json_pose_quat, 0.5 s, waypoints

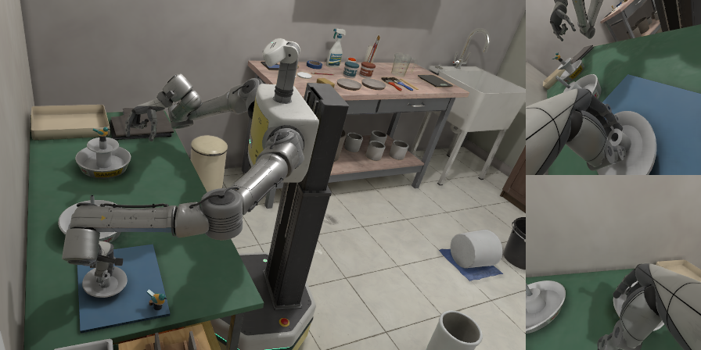R 544 -97 221, 16 46 -87, 94 -33 0, 46, tips 12 8 134, 16 93 135, 7 47 80, -11 43 71. L 632 442 53, 0 0 -100, 18 98 0, 20, tips 15 -29 134, 27 -65 136, 7 -64 135, -11 -43 66. Base. Camera 522 1380 1008, -26 -81 -53, -97 21 15
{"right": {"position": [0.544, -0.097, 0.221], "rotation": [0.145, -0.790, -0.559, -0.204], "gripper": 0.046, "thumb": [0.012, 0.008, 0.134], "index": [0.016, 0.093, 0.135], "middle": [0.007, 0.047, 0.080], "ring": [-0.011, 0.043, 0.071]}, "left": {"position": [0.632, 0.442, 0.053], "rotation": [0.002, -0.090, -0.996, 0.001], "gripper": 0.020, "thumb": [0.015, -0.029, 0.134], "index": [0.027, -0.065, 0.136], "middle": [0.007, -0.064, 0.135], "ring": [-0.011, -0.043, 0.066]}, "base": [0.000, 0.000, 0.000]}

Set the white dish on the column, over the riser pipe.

{"right": {"rotation": [0.145, -0.790, -0.559, -0.205], "thumb": [0.011, 0.007, 0.134], "ring": [-0.011, 0.044, 0.071]}, "left": {"position": [0.644, 0.383, 0.129], "rotation": [0.002, -0.110, -0.994, 0.002], "gripper": 0.005, "thumb": [0.016, -0.047, 0.129], "index": [0.024, -0.056, 0.132], "middle": [0.006, -0.057, 0.131], "ring": [-0.011, -0.045, 0.061]}}
